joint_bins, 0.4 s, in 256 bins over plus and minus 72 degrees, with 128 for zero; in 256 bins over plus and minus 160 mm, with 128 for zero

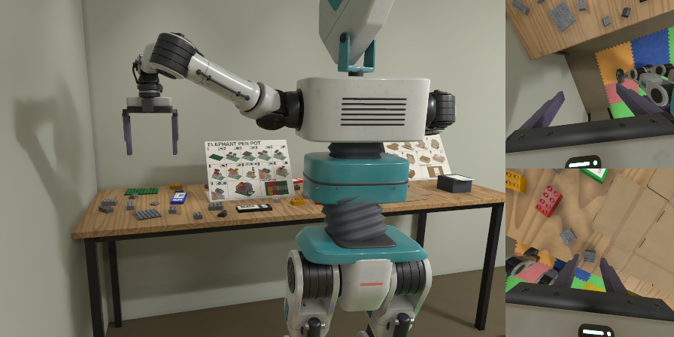R joints 79 33 -95 72 84 -76 13, 552 -219 839, 0 0 -100, 47 -88 0, 52. L joints 53 130 -55 105 114 -89 -18, 186 597 1091, 0 0 -100, 0 -100 0, 128. Torso joints 400. Base. Camera -924 382 1257, 98 -9 -20, -9 -100 1

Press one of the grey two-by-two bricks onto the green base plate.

122 126 127 123 125 133 126 23 128 128 128 128 128 128 128 255 128 128 128 128
